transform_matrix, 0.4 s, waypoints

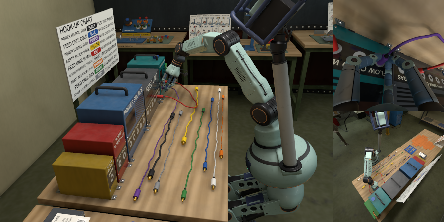R 524 -313 79, 42 14 -90, -2 99 15, 8, tips 0 -26 145, 5 2 147, -4 1 146. Base. Camera 200 1225 719, 19 -87 -46, -98 -18 -5
matrix: -0.907 -0.025 0.421 0.524 0.039 0.989 0.143 -0.313 -0.420 0.146 -0.896 0.079; gripper: 0.008; thumb: 0.000 -0.026 0.145; index: 0.005 0.002 0.147; middle: -0.004 0.001 0.146
base: 0.000 0.000 0.000

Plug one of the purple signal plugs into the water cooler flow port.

matrix: -0.905 -0.033 0.424 0.520 0.032 0.989 0.145 -0.313 -0.424 0.145 -0.894 0.079; gripper: 0.029; thumb: 0.000 0.000 0.132; index: -0.030 -0.017 0.113; middle: 0.029 -0.017 0.113
